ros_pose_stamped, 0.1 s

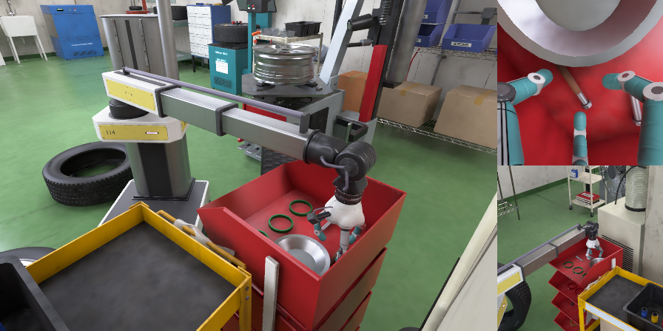R 624 734 35, 0 0 -100, -99 12 0, 68, tips 0 -47 147, 34 19 142, -35 20 143. Camera 1159 521 581, -86 -2 -51, -3 100 0
pose: {position: {x: 0.6243, y: 0.7336, z: 0.0349}, orientation: {x: -0.665, y: 0.747, z: -0.001, w: 0.001}}
gripper: {position: 0.0679}
thumb: {thumb_x: 0.0000, thumb_y: -0.0466, thumb_z: 0.1467}
index: {index_x: 0.0335, index_y: 0.0193, index_z: 0.1416}
middle: {middle_x: -0.0353, middle_y: 0.0202, middle_z: 0.1434}

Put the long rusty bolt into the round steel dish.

pose: {position: {x: 0.6346, y: 0.7341, z: 0.0347}, orientation: {x: -0.649, y: 0.761, z: -0.001, w: 0.001}}
gripper: {position: 0.0547}
thumb: {thumb_x: 0.0000, thumb_y: -0.0366, thumb_z: 0.1377}
index: {index_x: 0.0305, index_y: 0.0173, index_z: 0.1356}
middle: {middle_x: -0.0263, middle_y: 0.0152, middle_z: 0.1324}
